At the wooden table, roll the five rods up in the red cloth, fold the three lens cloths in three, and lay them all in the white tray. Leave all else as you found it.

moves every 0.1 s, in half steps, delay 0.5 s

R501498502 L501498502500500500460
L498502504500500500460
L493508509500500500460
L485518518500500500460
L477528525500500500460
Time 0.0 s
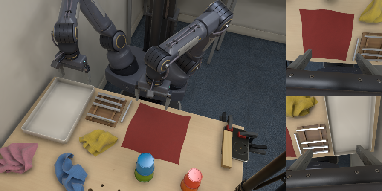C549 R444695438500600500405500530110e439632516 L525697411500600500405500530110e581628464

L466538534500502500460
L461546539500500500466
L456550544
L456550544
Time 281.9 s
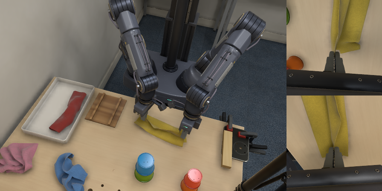C549 R519740422496600492445491417002e493630480 L562732396491598481543521588002e611629455

R503506510476498514500 L505510513478500510500
R502506508478498513500 L506510510478500510500
R501506506481498511500 L505508509482500508500
R502504503484498509500e537502508 L503508510487500505500
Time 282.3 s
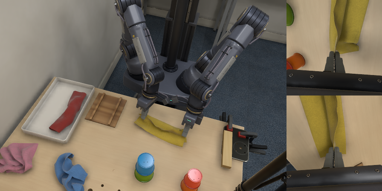C549 R519739423485595474449470419002e500627486 L564734399484593466541538583002e614627461

R502504503487500510500 L503508510490500503500
R500502504489500509500 L502506508490500503500
R500502504486498508500 L503506505487500505500
R500504504481498511500 L503508505483500510500
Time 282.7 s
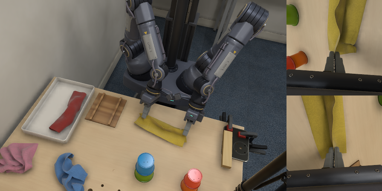C549 R520740424476588459454452425002e511626490 L565737401477585453538553576002e612626464

R503504505478498513500 L500506504479500512500
R503502505478498513500 L499504505479500512500
R502502503481498511500 L497502506483502510500
R499502503486500508500 L498502504488502507500
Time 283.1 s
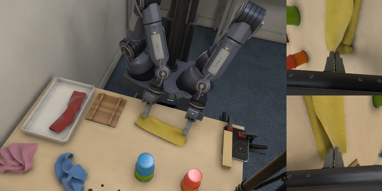C549 R520741425471582451458443430002e519627492 L566739402475581447537559572002e613627463

R499500503491500505500 L498500501493500504500e507510477
L499500503496500500500e508506486
hold
R498500501
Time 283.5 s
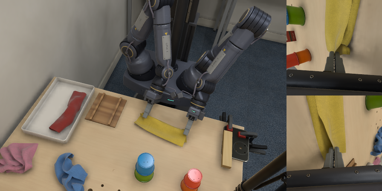C549 R521742425466571439465430438002e534631495 L566740403469571436532571563002e615629456

hold
hold
hold
R499498503500500500511 L498498501500500500511
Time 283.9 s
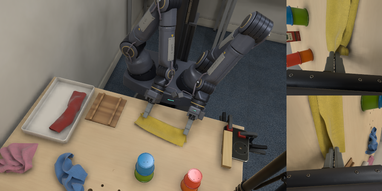C549 R521742425463567435467425442002e537632496 L566741404467567433530574560002e616630453

hold
hold
hold
hold
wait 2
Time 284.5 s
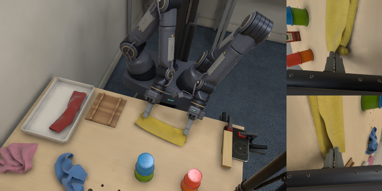C549 R521742425463567435467426442002e537632496 L566741403467567433530574560002e616630453

R500498504 L500498504
R501496506 L501496506
R502494508 L503492510
R504490511 L504490511
R506486515 L506486515
R507484517 L506484518
R510484517 L507482519
